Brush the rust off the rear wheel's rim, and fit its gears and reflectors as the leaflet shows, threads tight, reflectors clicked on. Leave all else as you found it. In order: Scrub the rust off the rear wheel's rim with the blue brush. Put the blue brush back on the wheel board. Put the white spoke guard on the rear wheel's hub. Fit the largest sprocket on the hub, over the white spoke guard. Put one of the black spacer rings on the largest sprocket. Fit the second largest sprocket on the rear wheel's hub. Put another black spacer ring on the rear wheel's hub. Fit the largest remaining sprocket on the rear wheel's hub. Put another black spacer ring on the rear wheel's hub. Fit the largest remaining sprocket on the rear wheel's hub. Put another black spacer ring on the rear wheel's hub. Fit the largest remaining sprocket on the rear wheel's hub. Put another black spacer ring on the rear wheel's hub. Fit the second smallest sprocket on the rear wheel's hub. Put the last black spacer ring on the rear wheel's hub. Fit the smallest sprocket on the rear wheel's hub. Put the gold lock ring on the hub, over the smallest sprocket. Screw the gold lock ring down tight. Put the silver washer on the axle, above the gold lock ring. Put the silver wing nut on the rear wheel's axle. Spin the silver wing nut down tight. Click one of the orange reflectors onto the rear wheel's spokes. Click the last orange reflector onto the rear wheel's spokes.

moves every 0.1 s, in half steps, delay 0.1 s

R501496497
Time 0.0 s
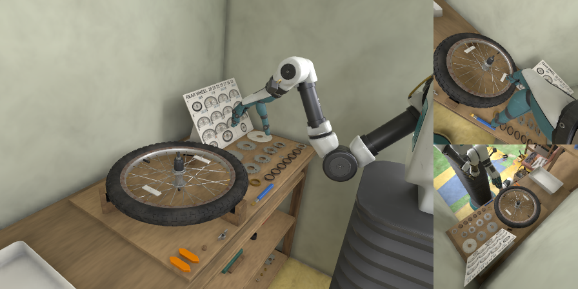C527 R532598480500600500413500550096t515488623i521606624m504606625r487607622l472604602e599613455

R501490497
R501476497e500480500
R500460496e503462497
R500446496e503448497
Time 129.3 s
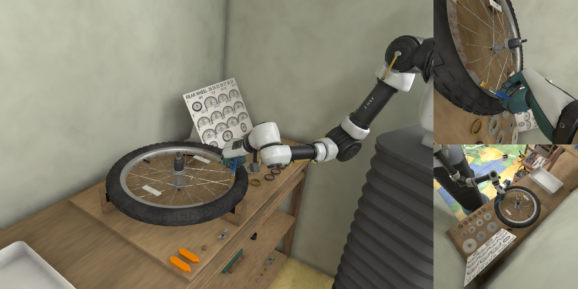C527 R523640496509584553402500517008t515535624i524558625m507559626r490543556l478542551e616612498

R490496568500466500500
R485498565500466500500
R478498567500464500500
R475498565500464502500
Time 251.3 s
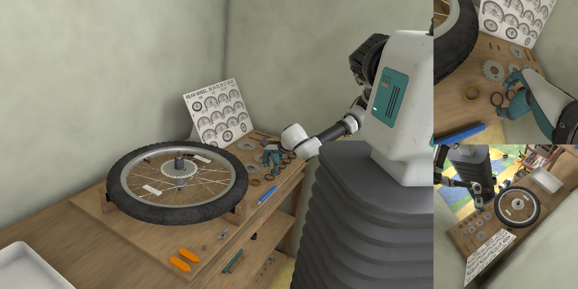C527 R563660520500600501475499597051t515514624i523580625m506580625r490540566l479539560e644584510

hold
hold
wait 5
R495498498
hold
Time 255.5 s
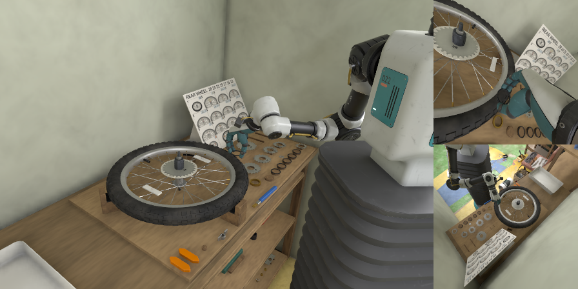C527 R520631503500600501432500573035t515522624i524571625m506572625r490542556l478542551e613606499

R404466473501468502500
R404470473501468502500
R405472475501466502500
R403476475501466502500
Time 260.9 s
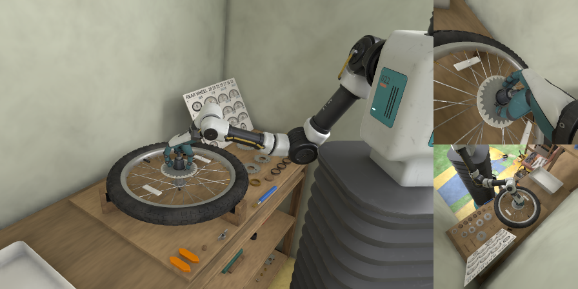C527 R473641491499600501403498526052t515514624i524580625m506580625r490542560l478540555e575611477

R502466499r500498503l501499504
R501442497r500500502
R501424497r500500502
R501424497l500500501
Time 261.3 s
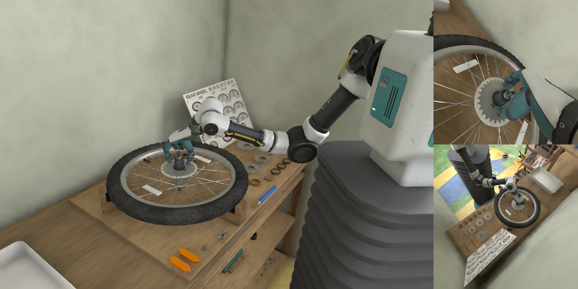C527 R473633491498600501403498526052t515513624i524580625m506580625r490540564l479539559e573609478

R502438499
R502460499
R501480497r500501501
hold
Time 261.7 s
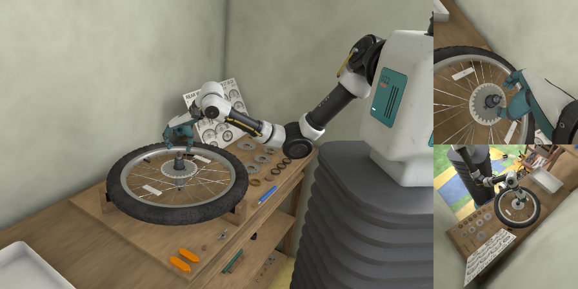C527 R473623492498600501403498526052t515513624i524580625m506580625r490540565l479539559e570608480

R501496497
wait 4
Ri499501501m500499500
Rt500494501i498508501m499489495
Rt500485501i495516501m499471479
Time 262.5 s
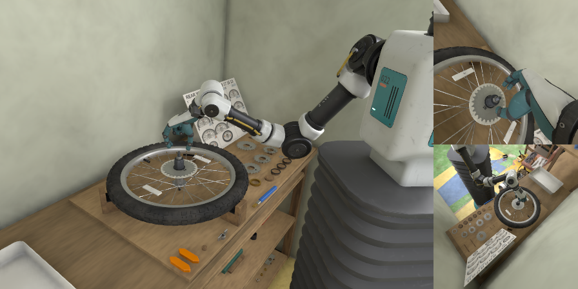C527 R473622491499600501403498526052t515513624i523581626m506580625r490540566l479539560e570608480

Rt500479500i494519499m500466460
Rt500481498i494517497m500477457
Rm500493473
Rm501498491
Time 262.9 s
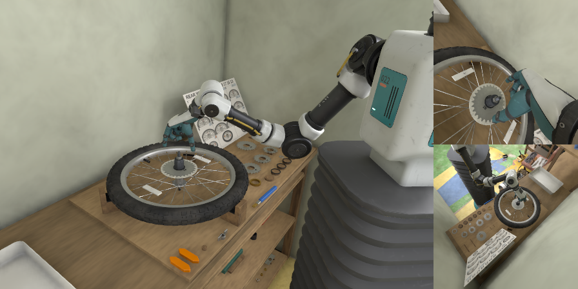C527 R473622491499600501403498526067t515491624i517602625m506544581r490540566l479539560e570608480

Rm501499496
hold
Rm500500497
B500500498
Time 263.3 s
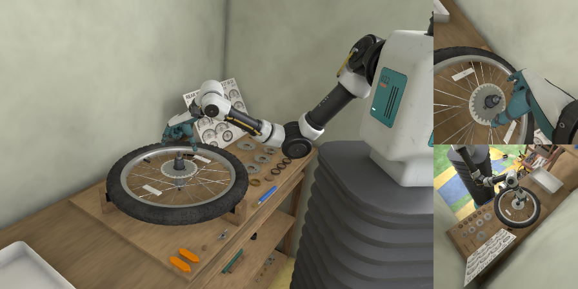C527 R473622491499600501403498526071t515488623i516605624m506543575r490540566l479539560e570608480

B501498488
B503496472
B505493455
B505491444
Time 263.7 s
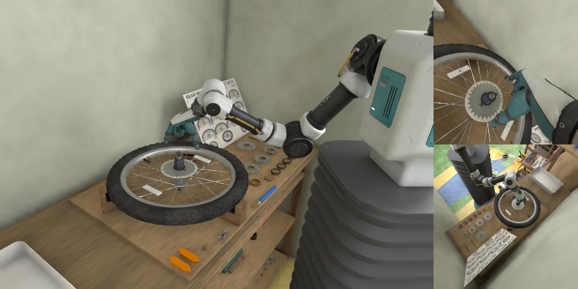C527 R477622500499600502405498531071t515488623i516605624m506543574r490540566l479539560e574608484

B505490440
B505492444
B504493454
B503496472
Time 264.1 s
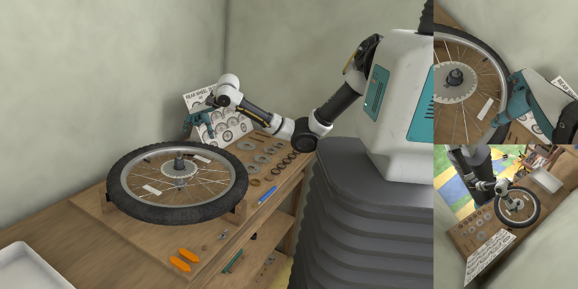C527 R492623526499600501412498547071t515488623i516605624m506543574r490540566l479539560e585608493

hold
hold
hold
hold
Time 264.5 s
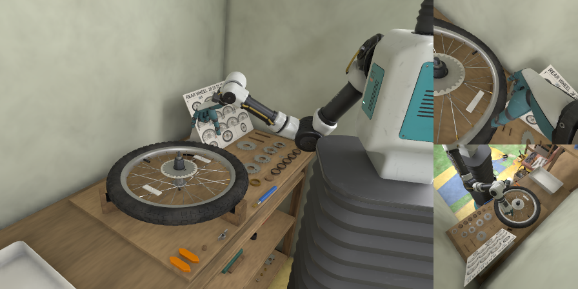C527 R495622529499600502413498550071t515488623i516605624m506543574r490540566l479539560e586608493

hold
hold
hold
hold
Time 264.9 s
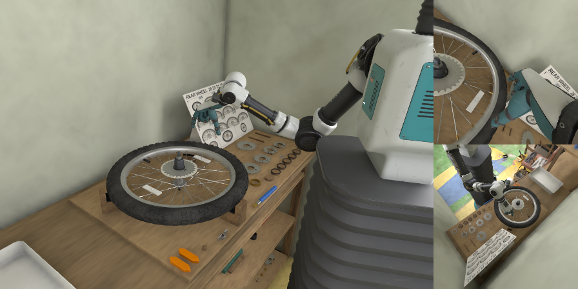C527 R495623529499600502413498550071t515488623i516605624m506543574r490540566l479539560e586608493

hold
hold
R515506511500502500500t500514501i499485501
R530518528500504500500t500516500i499482497
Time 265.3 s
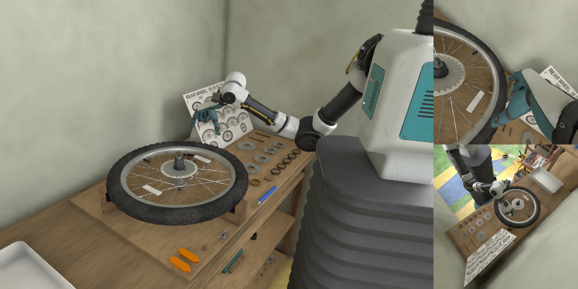C527 R495623529499600502413498550071t515488623i516605624m506543574r490540566l479539560e587608494

R548532547500506500500t500514498i499484494
R562540559500506500500t500510493i501486483
R570544566500508500500t501511485i501489486
R570544566500508500500t501510485i501497492
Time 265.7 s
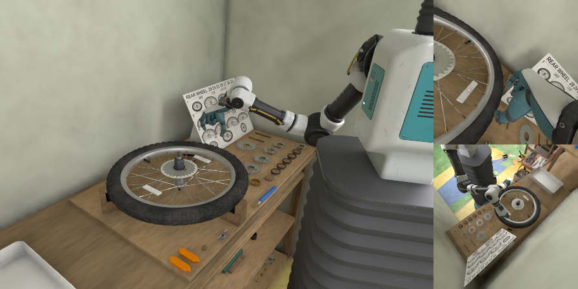C527 R506631540499600502415499553039t515508620i515580613m506543574r490540566l479539560e603605506

R570546566498508501500t500504492i500498498
R570546566498508501500t500504495
R570546566500510500500t500502502i501495498m500500499r500500499
R570546566500510500500t500503498i500499499m500501500r499500500
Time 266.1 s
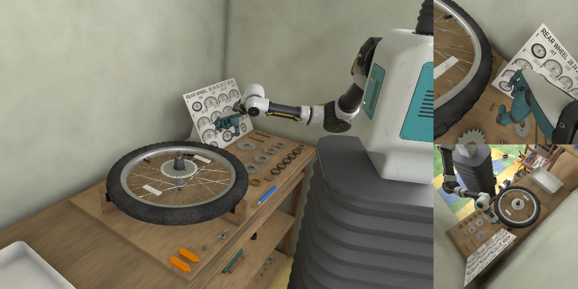C527 R521641555499600501419499558029t516516608i516576608m506543574r490540566l479539560e620595518

R570546566500508500500m500500501
R569546569500508500500m500500501
R568546567500508500500
R568548567499508498500r501500500
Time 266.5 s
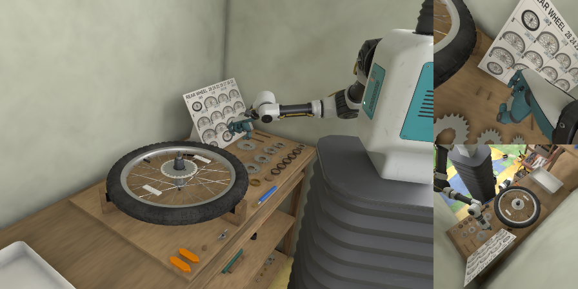C527 R536652570499600500423499564026t516518606i516576607m506544575r490540566l479539560e629586524

R567546565500508497500
R562542559502508499500
R547530545500506500500
R534520530500504500500
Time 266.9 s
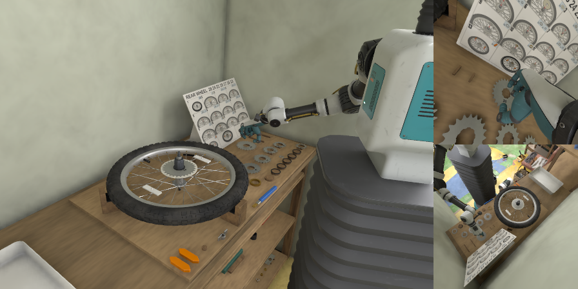C527 R549662583500600500426500568026t516518606i516576607m506544575r490540566l479539560e631585525

R515508514
hold
hold
hold
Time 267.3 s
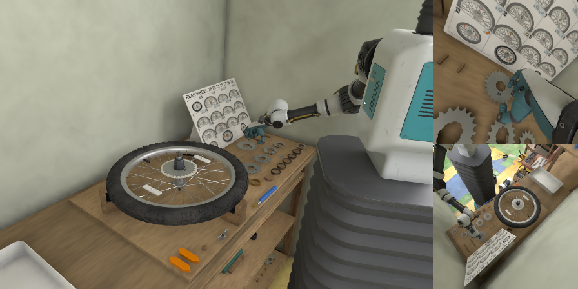C527 R552664586500600500427500569026t516518606i516576607m506544575r491540566l479539560e631585525

hold
hold
hold
R500496497
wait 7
R497510500
R494524499
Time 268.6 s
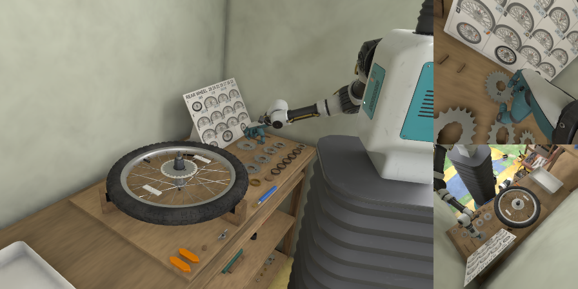C527 R552664586500600500427500569026t516518606i516576607m506544575r491540566l479539560e630586525

R495526496
R498520497
R498518497
R499516496
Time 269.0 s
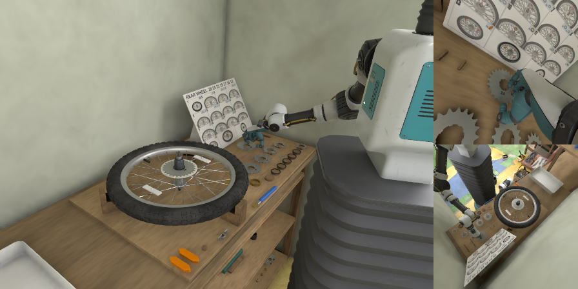C527 R552670586500600500427500568026t516518606i516576607m506544575r491540566l479539560e626591521

R499508496
hold
hold
Rt501505500i501495500
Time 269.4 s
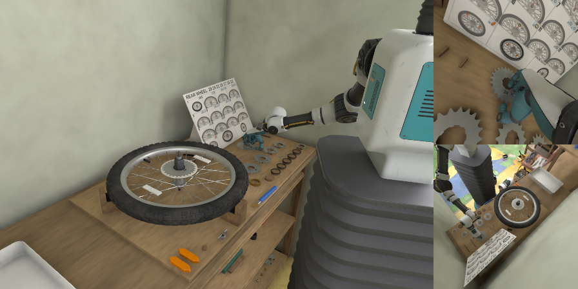C527 R551672586500600500427500569026t516518606i516576607m506544575r491540566l479539560e626592520

Rt501504500i500499500m500500499
Ri500497500m500500498r500500498l500501499
Rt501507500i500496500m500500499r499500500l500501500
hold
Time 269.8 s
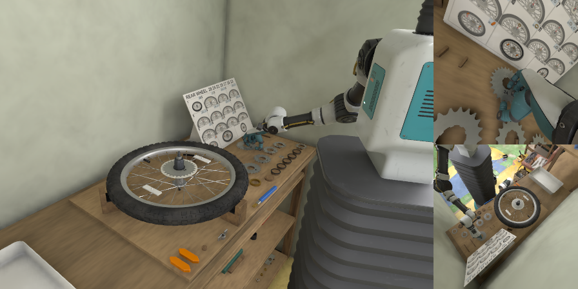C527 R552672586500600500427500569020t517523606i517572607m506544573r490540565l479539559e626592521

Rt500496500i501496501m500500501r500500501l500500501
Rt500497499i500499500
Rt500501499i501497499m500500499r500500498l500500498
Rm500500497r500500497
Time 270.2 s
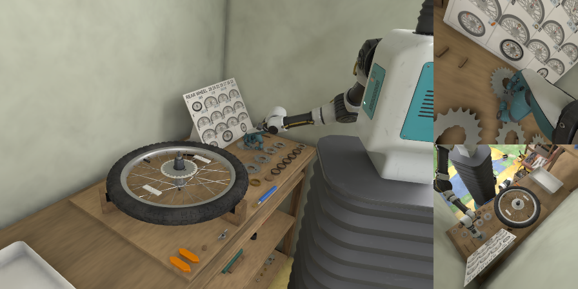C527 R551672586500600500427500569019t517523606i517569607m506544574r490540566l478539559e626592521

Rt500504499i500497499r500500497l501500497
Rt500504499i500496499m500500497r500500497l501501498
R500490497m500500497r500500497l501501498
R502484499m500500497l500500498
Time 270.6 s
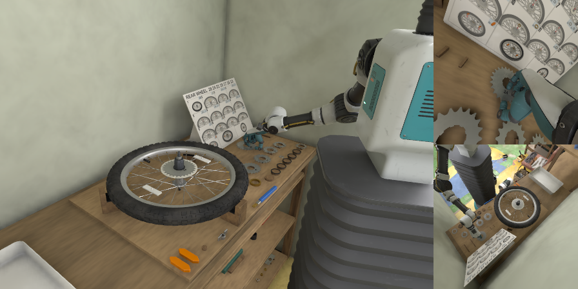C527 R552671586500600500427500569017t517524606i517569607m506544570r490540562l479540556e626592521

R502476499r500501498l500500498
R500470497m500500498
R498462497
R498458497t500505499i501494498m500501498r500501498l500501498
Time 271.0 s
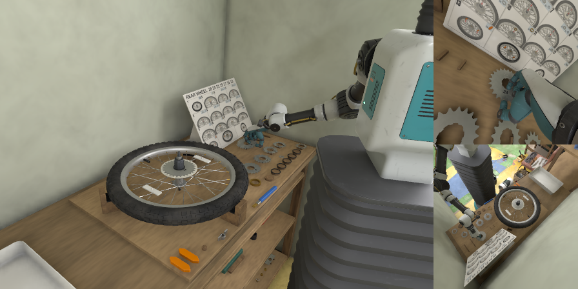C527 R552666586500600500427500569017t517524606i517569608m506544567r490541560l479540554e629588524

R500460497m500500497
R500466497
R499478496t501506498m500501497r499501498l500501498
R498488497
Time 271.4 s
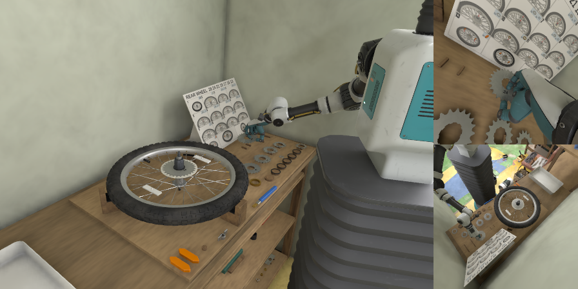C527 R552660586500600500427500569017t517524607i517569608m506544564r490542558l478541552e632581527

hold
hold
R488488484500498503500
R472478468499494508500
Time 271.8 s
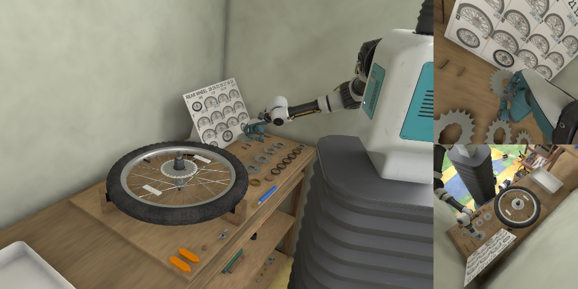C527 R551659585499600500427500568018t517525606i517569608m506545563r490543557l478542551e632581528

R458468452498490511500
R450462440497488512500
R446462435494486512500
R447462433494486512500
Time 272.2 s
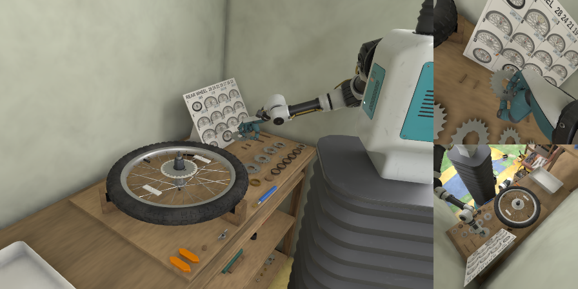C527 R541653574491600497422495562018t517525606i517569608m506545563r490543557l478542551e634579528

R448462431494486512500
R453462431495488511500
R453464431495488511500
R450462427494486509500
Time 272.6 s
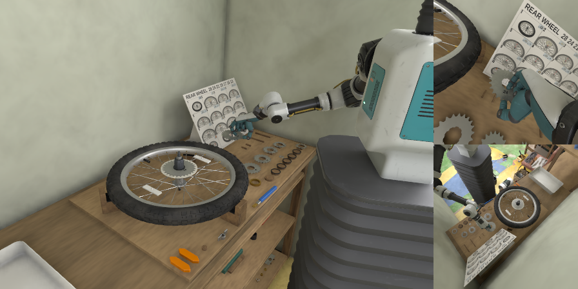C527 R530645560484598492417491555018t517525606i517569608m506545563r490543557l478542551e633581528

R451464429494486509500
R448464431495486511500
R447466433497486510500
R444468432496484508500
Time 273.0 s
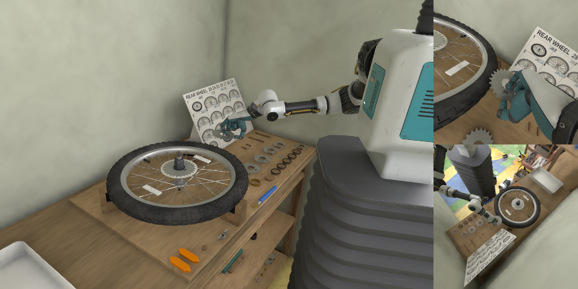C527 R519638545478597487412487546018t517525606i517569608m506545563r490543557l478542551e630588523

R444472432496484508500
R443476430496484508500
R441478429496482508500
R444482429496482508500
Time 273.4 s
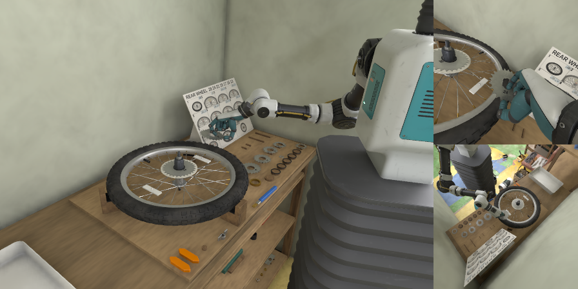C527 R507634531475595481408483536018t517525606i517569608m506545563r490543557l478542551e620599514

R446482428497482510500
R447482427497482510500
R449482426494482509500
R452482426494482509500t499505498i501493497r500501499
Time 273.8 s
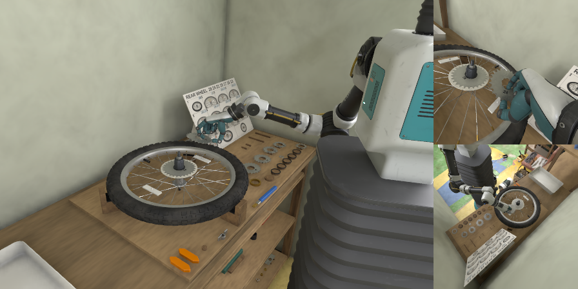C527 R495631515472593475405478524018t517525606i517569608m506545563r490543557l478542551e608608503

R452480423494482509500
R455478424495482511500
R459480426495482511500
R464486432494486509500
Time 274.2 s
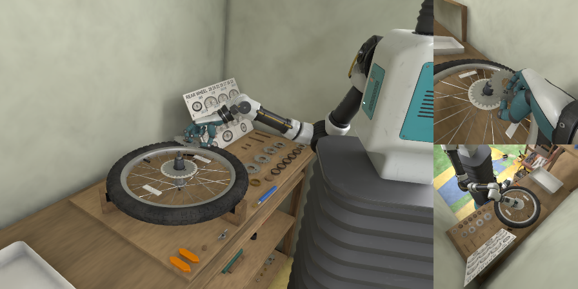C527 R485627499470590468405472512018t517525606i517569608m506545563r490543556l478542551e597612491

R477502455496490508500
R491516477
R500516493
hold
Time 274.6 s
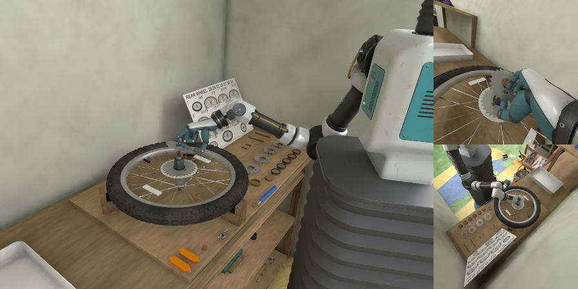C527 R482629493468588465405469508018t517525606i517569608m506545563r490543556l478542551e595613486

hold
hold
hold
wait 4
R500506500501498504500
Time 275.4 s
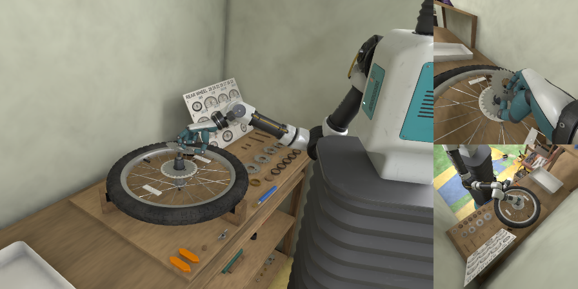C527 R482630493468588465405469508018t517525606i517569608m506545563r490543556l478542551e595613486

R500514500500496507500
R502518499
R502518499
R500518497
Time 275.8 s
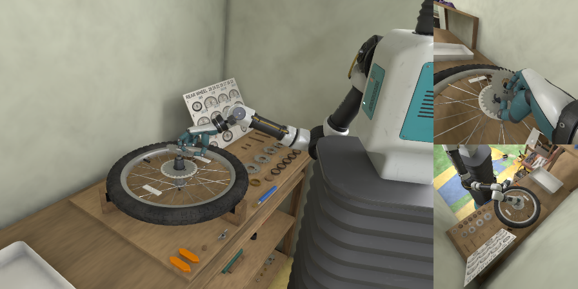C527 R482634494466587464406466507018t517525606i517569608m506545563r490543556l478542551e596613487

R500518497
R500518497
R500516497
R502508499
